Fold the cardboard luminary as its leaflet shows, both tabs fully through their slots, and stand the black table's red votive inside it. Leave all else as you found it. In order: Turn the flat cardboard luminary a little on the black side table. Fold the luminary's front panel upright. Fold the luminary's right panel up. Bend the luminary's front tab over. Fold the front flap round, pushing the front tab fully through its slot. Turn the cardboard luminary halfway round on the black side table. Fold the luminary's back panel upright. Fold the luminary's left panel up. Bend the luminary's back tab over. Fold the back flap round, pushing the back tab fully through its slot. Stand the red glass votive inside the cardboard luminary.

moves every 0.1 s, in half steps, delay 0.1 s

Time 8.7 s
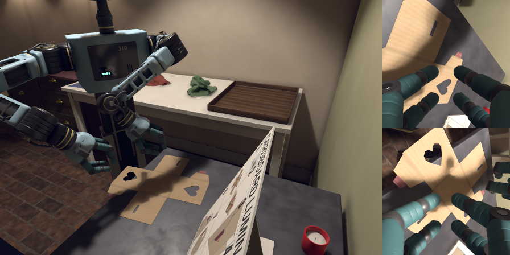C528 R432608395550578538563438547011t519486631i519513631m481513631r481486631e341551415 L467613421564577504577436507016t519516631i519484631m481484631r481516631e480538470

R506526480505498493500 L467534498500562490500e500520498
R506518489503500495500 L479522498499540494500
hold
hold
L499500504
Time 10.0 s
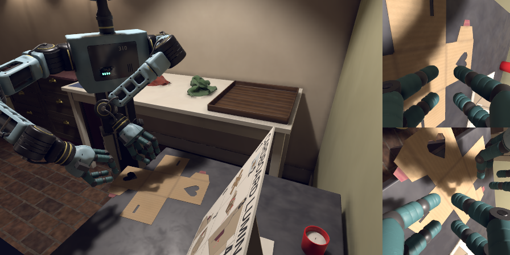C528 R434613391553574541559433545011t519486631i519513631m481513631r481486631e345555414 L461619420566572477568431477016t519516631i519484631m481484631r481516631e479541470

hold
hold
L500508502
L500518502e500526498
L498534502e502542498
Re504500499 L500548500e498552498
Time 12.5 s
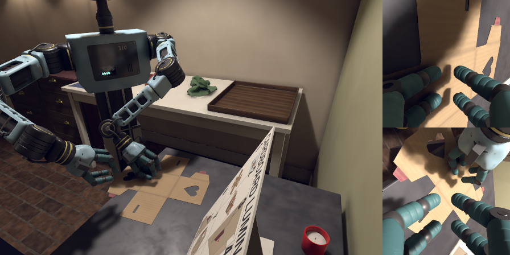C528 R434613391553574541559433545011t519486631i519513631m481513631r481486631e346554414 L461638419565572477568431476013t519516631i519486630m481486630r481516631e478560471

L506502521500522500500i500492502m500492502
L508502523500526500500
L509502525502530500500
L513502524502534500500i500492503
L513502524502536500500m500492503
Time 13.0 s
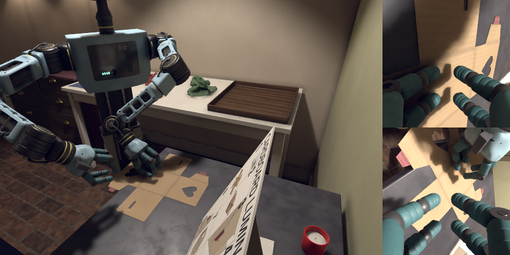C528 R434613391553574541559433545011t519486631i519513631m481513631r481486631e345554414 L461637422562572468564430467015t519516631i519485630m481485630r481516631e484557472

L515502524500536500500
L514504522500536500500
R503500504 L514504522500536500500i500493502
R508504509 L514504520500536500500
R515508513 L514504520502538500500m500492501
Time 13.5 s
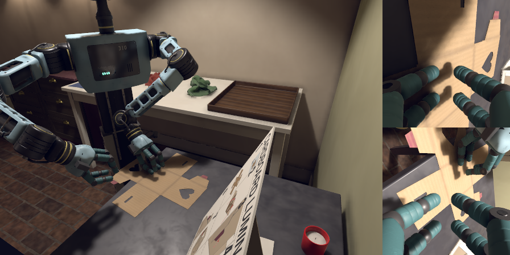C528 R434613391553574541559433545011t519486631i519513631m481513631r481486631e346554414 L463637426553572454555430453016t519516631i519484631m481484631r481516631e491553474

R525516524 L516504519502536500500
R534522530 L516506519502534500500
R542530537 L515504515500530500500i500492502e534492518
R547534542 L513504514500526500500e534502520
R551536545 L510504510500522500500m500492502e537506522
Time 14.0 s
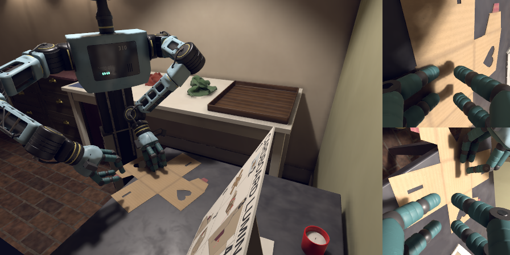C528 R438616395553574541559433545011t519486631i519513631m481513631r481486631e348556414 L465637428541572444542431442015t519516631i519484631m481484631r481516631e498548477

R551536545 L510504508500516500500e532510520
R551534543 L507498507e526512518
R546532540 L505488505500506500500e523506516
R539526535 L503472506e519494513
R530520529 L501458504
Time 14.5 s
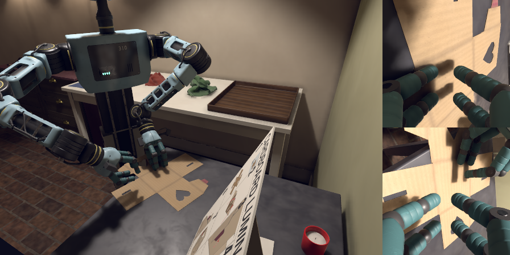C528 R448623402553574541559433545011t519486631i519513631m481513631r481486631e354559413 L466637429535572440536431438018t519516631i519482632m481482631r481516631e504550480

L501462504i500499500m500501500
L498474502i500505499m500505499
L500488502i500506499m500506499
R501500504 Li500506499m500505499
R501500504500498500500
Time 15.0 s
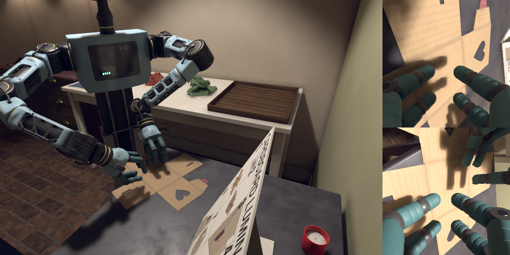C528 R452626406553574541559433545011t519486631i519513631m481513631r481486631e356560413 L466631429534572440536431438019t519516631i519480632m481481632r481516631e506547482

Li500502499
hold
R500498502
hold
hold
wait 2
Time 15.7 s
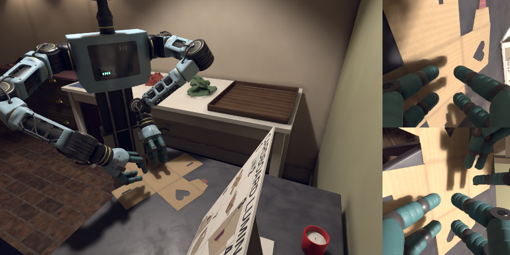C528 R452626406553574541559433546011t519486631i519513631m481513631r481486631e356561413 L466631429534572440536431437016t519516631i519484631m481483631r481516631e506547482

hold
L498500502
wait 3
R509506504500494500500 L495498507
R520516506500488500500 L490498512502500502500
R536530507500478500500 L485498519
R547540509500472500500 L482498522504500501500
R549548511498470500500 L477498527505502503500
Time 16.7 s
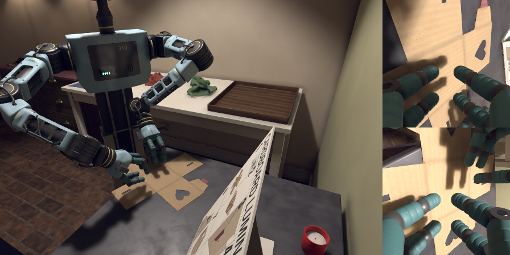C528 R454628406551574544556433548011t519486631i519513631m481513631r481486631e361562414 L465631430534573440536431437016t519516631i519484631m481483631r481516631e505547481

R543548512498474498500 L471496530505502503500
R529542511 L466496535507502503500
R514532508 L462496538507500503500
R503522506 L460498538507500503500
R498514502 L459498540507500505500
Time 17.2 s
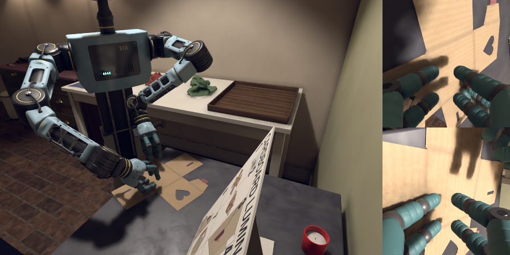C528 R461637407544574551548433557011t519486631i519513631m481513631r481486631e375568417 L459631436532575442537434434016t519516631i519484631m481483631r481516631e504548480

R500508502500500500500 L459500540507502505500
L459500542509502504500
R498504502500502502500t500498501 L461504542509502504500
R494502501500506500500 L463504540507502505500
R488502500500512500500t500497501r500497501e474494493 L462504538507502505500
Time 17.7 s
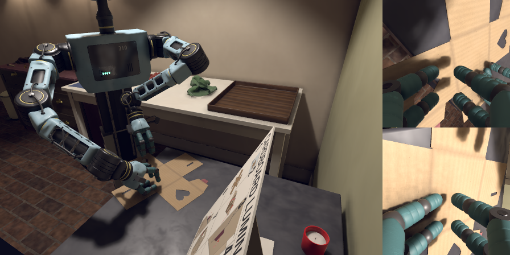C528 R461638407544574551548433557009t519488630i519513631m481513631r481488630e377569418 L451631443530579446538439431016t519516631i519484631m481483631r481516631e501550479

R481502497500516500500t500496501 L464504535507502505500
R475500497500522500500r500496502 L468504533
R471500495500526500500t500495502r500495502 L473504528505500503500
R471500495500526500500t500495502r500495502 L478502523504500501500
R473502495500524500500t500495502r500495502 L481502520504500501500
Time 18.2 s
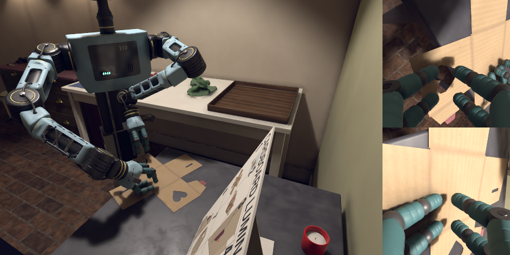C528 R459638407549574546553433551009t519488630i519513631m481513631r481488630e370568416 L445632450527582449539442428016t519516631i519484631m481483631r481516631e498553477

R479502496500520500500t500494502r500495502
R484502499500514500500r500495502
Rr500494502
hold
R494504501500502502500t500494501r500494501
